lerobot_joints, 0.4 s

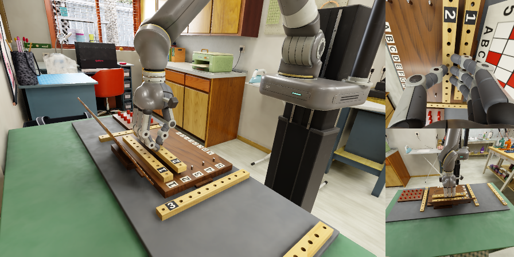R joints -15 42 -23 100 10 49 -40, 620 -28 86, 0 0 -100, 99 14 0, 4, tips 0 -16 176, 30 11 178, 0 11 178, -30 11 178. Torso joints 845. Camera 817 528 362, -47 -80 -37, -87 49 6
{"j1.pos": -14.6, "j2.pos": 42.5, "j3.pos": -22.7, "j4.pos": 100.3, "j5.pos": 9.8, "j6.pos": 48.7, "j7.pos": -40.5, "grip.pos": 2, "thumb_x.pos": 0.0, "thumb_y.pos": -16.4, "thumb_z.pos": 176.4, "index_x.pos": 30.3, "index_y.pos": 10.7, "index_z.pos": 178.3, "middle_x.pos": 0.0, "middle_y.pos": 10.7, "middle_z.pos": 178.1, "ring_x.pos": -30.3, "ring_y.pos": 10.5, "ring_z.pos": 178.5, "t1.pos": 844.9}

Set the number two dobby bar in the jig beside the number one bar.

{"j1.pos": -14.1, "j2.pos": 43.7, "j3.pos": -22.0, "j4.pos": 100.2, "j5.pos": 10.7, "j6.pos": 47.2, "j7.pos": -40.4, "grip.pos": 0, "thumb_x.pos": 0.0, "thumb_y.pos": 6.2, "thumb_z.pos": 166.0, "index_x.pos": 30.3, "index_y.pos": -0.5, "index_z.pos": 173.3, "middle_x.pos": 0.0, "middle_y.pos": -0.3, "middle_z.pos": 173.1, "ring_x.pos": -30.3, "ring_y.pos": -0.4, "ring_z.pos": 173.7, "t1.pos": 844.9}
